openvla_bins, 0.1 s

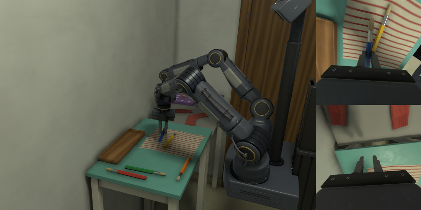R 45 36 1777, -2 93 36, 93 15 -35, 26. L 27 135 1523, -1 93 36, 98 8 -17, 16. Base. Camera 744, 1 -93 -36

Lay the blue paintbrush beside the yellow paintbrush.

128 128 128 128 128 128 60 130 129 141 126 138 132 23 128 128 128
